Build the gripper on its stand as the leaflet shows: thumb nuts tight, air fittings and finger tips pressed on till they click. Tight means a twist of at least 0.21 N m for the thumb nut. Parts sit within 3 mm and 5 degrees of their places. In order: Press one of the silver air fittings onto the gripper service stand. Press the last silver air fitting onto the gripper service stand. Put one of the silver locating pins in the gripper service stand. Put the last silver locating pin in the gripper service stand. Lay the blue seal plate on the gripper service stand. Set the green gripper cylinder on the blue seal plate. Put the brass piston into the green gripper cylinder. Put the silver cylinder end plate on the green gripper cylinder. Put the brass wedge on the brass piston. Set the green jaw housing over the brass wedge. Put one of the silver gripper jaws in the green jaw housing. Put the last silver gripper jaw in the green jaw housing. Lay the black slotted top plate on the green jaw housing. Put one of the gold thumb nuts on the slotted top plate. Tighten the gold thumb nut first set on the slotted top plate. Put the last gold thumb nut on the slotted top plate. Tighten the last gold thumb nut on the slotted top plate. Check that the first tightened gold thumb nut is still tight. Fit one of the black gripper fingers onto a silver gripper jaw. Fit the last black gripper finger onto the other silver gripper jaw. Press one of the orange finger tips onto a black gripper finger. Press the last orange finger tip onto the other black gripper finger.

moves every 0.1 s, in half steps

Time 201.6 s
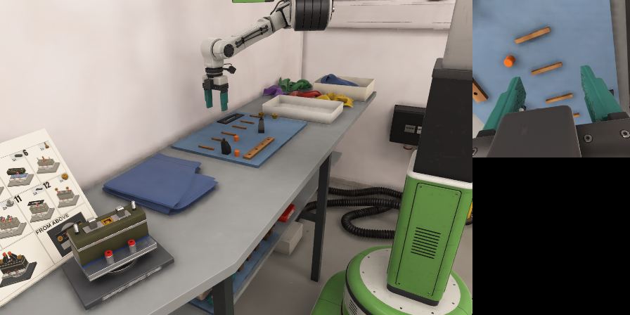C525 R480606593501600500422501562071e554520622

R529508606
R529510606500496500500
R529510606500496500500e538488498
R530508608500496500500e536484498
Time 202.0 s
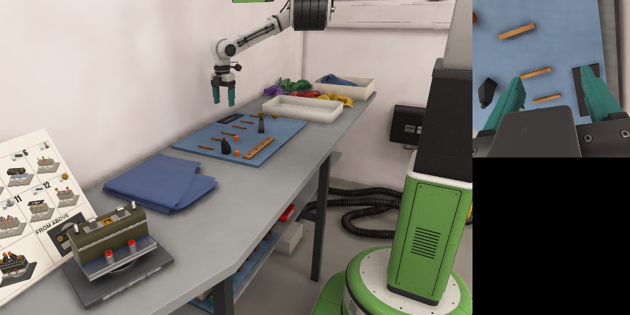C525 R486608616501600500420501560071e565518622

R530508608499496502500e528494497
R529510606e521500498
R527512603502496501500e511504499
R527518597502496501500e504510499
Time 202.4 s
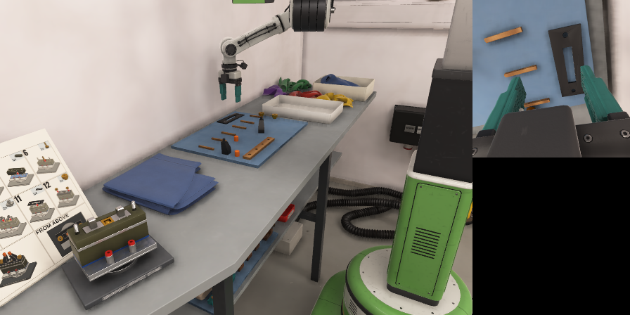C525 R492611639501600500418501557071e569518621

R523524583
R515526552500498500500
R508524525
R504514509
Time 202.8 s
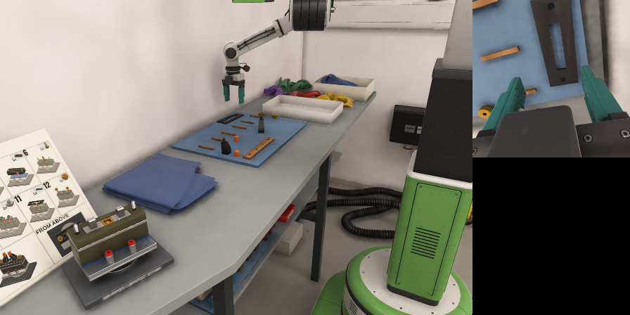C525 R495616649500600499417501556071e569522621

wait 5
R501500498
hold
hold
hold
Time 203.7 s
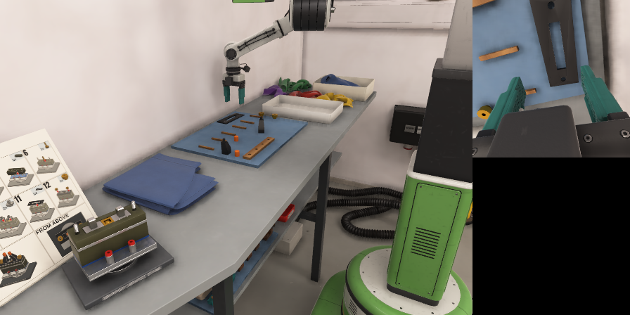C525 R495616649500600500418501557071e569522621

R496510499
R490524497
R483546495
R476564496e463540498
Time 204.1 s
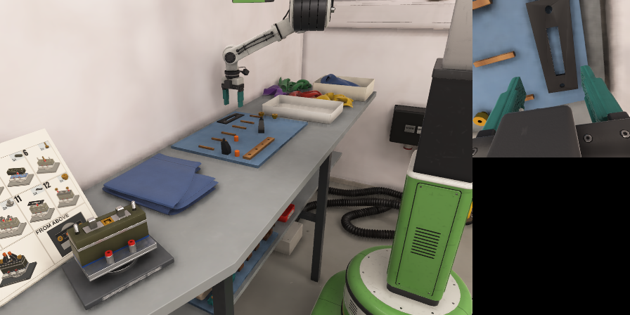C525 R494621648501600499418501557071e566526621

R478568496
R488560497
R496542499
R500526500502500501500
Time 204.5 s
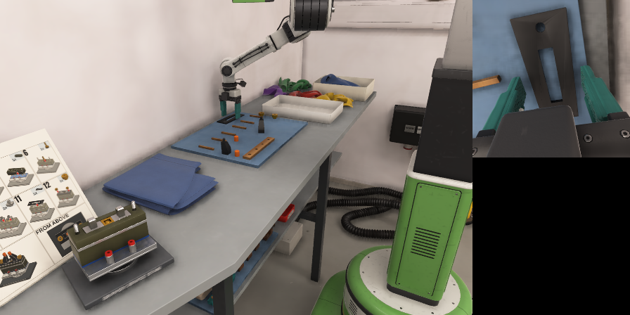C525 R491634648501600499418501557071e560534620

hold
R500502500
hold
R500500500500500500460
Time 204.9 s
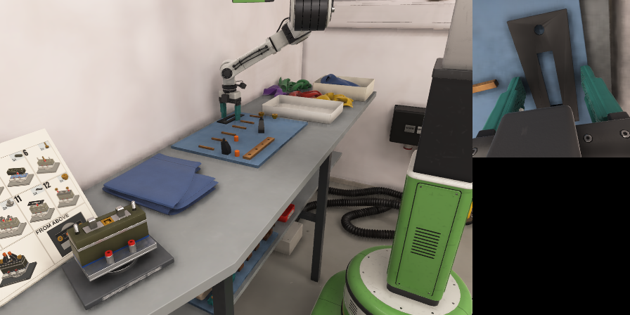C525 R490636648500600500418500557071e560535620

R500500500500500500460
R500500500500500500460
R500498500500500500460
R501498498500500500460
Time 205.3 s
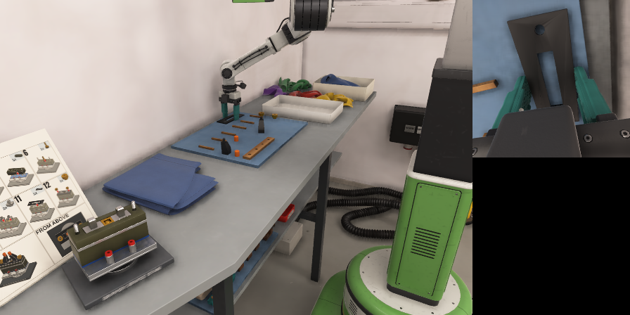C525 R490636648500600500418500557056e560535620

R500498500500500500490
R502498501500500500490
R500488500500500500490
R500472500
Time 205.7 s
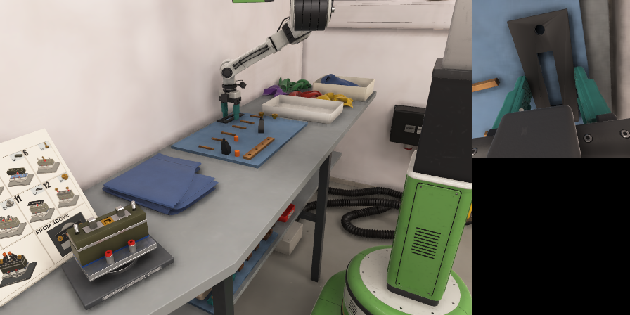C525 R490634648500600500418500557056e561535620

R500452500
R502434499e514454508
R510424494e525444507
R522424487e536448504
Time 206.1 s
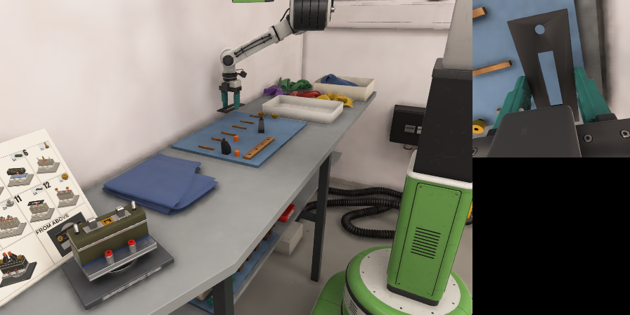C525 R492620647500600500418500557056e564526621

R544448475e557460497
R559474467e564470493
R554492471
R534498480
